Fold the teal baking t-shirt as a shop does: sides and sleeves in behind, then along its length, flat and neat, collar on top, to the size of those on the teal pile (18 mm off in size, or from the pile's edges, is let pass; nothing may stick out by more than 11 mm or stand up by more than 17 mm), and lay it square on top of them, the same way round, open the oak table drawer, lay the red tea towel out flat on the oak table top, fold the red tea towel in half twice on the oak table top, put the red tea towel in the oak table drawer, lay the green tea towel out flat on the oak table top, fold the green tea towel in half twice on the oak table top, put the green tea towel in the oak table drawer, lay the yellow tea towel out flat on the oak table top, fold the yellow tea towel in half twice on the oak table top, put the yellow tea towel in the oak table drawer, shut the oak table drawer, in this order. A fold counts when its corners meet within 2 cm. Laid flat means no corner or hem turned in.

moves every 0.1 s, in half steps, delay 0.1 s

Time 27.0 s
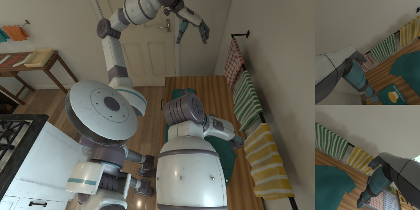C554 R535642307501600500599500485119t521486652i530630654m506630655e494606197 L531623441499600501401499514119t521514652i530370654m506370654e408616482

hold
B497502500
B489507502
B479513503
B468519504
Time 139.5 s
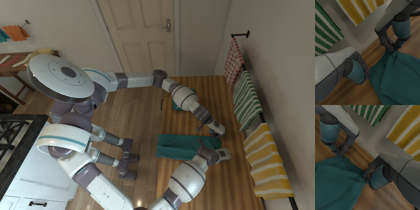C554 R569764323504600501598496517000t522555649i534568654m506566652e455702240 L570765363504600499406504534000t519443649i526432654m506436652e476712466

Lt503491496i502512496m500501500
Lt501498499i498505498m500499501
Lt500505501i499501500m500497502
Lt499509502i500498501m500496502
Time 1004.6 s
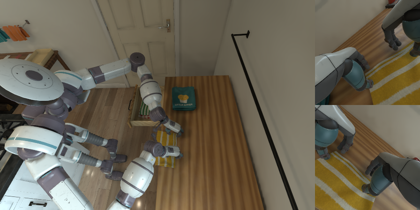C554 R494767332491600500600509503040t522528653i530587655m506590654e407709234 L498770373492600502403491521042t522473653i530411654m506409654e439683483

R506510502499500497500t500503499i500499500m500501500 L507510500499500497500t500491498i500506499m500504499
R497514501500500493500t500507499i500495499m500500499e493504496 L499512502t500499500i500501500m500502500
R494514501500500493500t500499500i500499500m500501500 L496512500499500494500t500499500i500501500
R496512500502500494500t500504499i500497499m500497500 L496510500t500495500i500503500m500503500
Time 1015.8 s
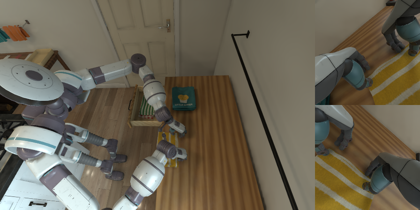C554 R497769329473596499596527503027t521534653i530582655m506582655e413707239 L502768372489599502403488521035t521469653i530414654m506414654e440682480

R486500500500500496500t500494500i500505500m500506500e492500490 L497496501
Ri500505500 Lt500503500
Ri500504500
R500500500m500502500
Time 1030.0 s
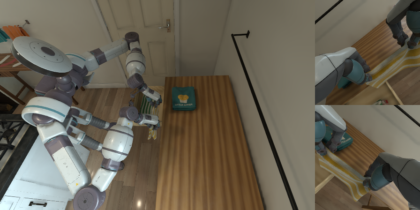C554 R463731376496600500600504503000t523544654i530563655m506562654e395697271 L465734423497600501402497521001t522456655i530435656m506434655e426671546

R501502498 B493538500
B494537500
B494536499
B494535499
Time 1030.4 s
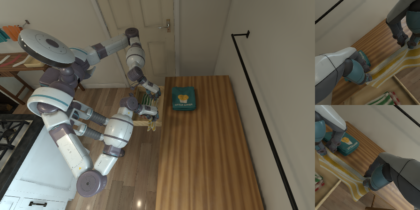C554 R461731392496600500600504503000t523544654i530563655m506562654e393697288 L463734440497600501402497521001t522456655i530435656m506434655e425671562

B494532500
B495530500
B496528500
B496525500
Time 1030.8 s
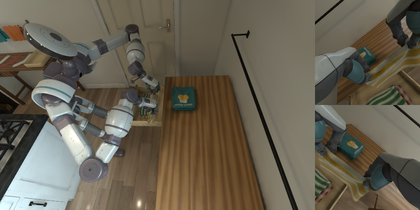C554 R460731405496600500600504503000t523544654i530563655m506562654e392697298 L462734452497600500402497522001t522456655i530435656m506434655e424671572

L503502499 B496521500
B497518500
B497515500
B498512500
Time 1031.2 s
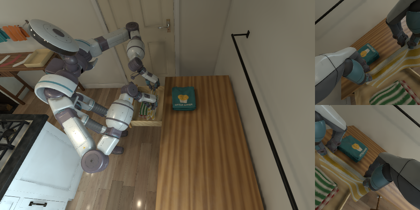C554 R460731415496600500600504503000t523544654i530563655m506562654e392697308 L462734462497600500402497522001t522456655i530435656m506434655e424671582

B499508500
B499505500
B497503500
B489507500
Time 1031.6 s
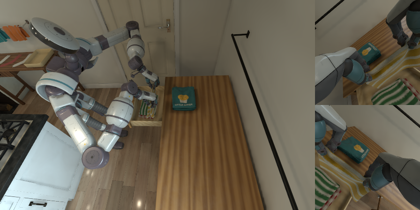C554 R459731418496600500600504503000t523544654i530563655m506562654e391697312 L461734466497600500402497522001t522456655i530435656m506434655e423671586

B478514500
B466522500
B457528500
B452532500
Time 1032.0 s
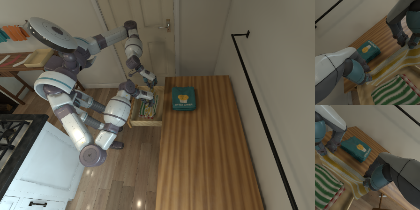C554 R452732423496600500600504503000t523544654i530563655m506562654e383697318 L454735471496600501402496522001t522456655i530435656m506434655e415671592

B452532500
B456529500
B463523500
B473517500
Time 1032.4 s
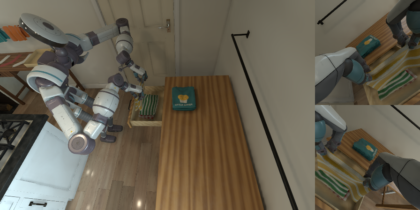C554 R430731441496600500600504503000t523544654i530563655m506562654e360697336 L432734489497600500402497521001t522456655i530435656m506434655e393671610

B486509500
hold
hold
hold
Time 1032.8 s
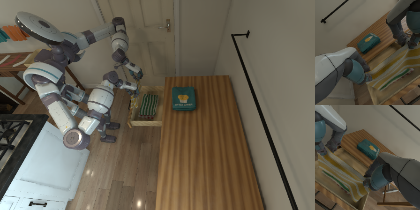C554 R425731445497600500600503503000t523544654i530563655m506562654e357697338 L427734492497600500402497521001t522456655i530435656m506434655e389671613

hold
hold
hold
hold
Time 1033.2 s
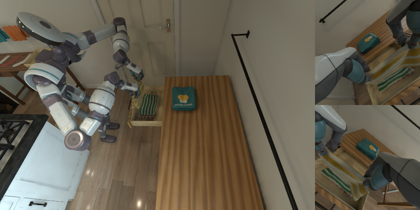C554 R425731445496600500600504503000t523544654i530563655m506562654e357697338 L428734492497600501402497522001t522456655i530435656m506434655e389671612

hold
hold
hold
hold
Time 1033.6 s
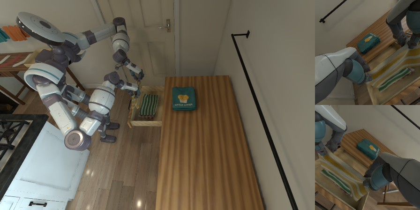C554 R426731445496600500600504503000t523544654i530563655m506562654e357697338 L428734492497600501402497521001t522456655i530435656m506434655e389671612

R500500500
L500500500
hold
hold
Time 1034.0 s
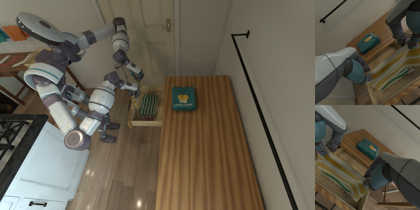C554 R425731445496600500600504503000t523544654i530563655m506562654e357698338 L427734492497600501402497521001t522456655i530435656m506434655e389671612

hold
hold
hold
hold
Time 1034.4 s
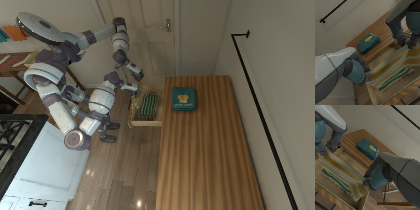C554 R425731445496600500600504503000t523544654i530563655m506562654e357698338 L427734492497600501402497521001t522456655i530435656m506434655e389671612

hold
hold
hold
hold
